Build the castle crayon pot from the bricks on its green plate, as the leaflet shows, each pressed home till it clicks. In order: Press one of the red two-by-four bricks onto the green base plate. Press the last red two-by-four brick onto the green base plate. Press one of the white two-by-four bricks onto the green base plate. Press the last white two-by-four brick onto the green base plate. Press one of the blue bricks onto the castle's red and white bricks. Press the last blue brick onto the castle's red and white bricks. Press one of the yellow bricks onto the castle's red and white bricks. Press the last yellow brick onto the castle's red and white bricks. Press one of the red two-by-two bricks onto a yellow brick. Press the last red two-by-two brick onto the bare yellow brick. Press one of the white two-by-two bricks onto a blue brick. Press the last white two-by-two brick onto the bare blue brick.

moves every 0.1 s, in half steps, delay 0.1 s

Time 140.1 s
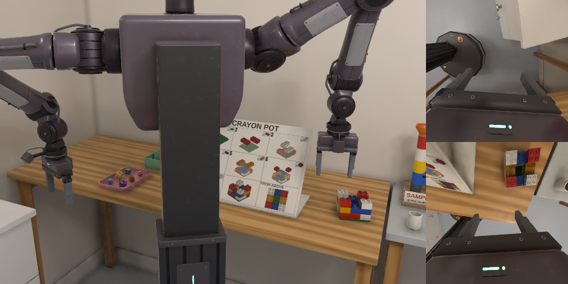C519 R593631544500600500599500483081e592497505 L383653549500600500430500572110e351539499

done
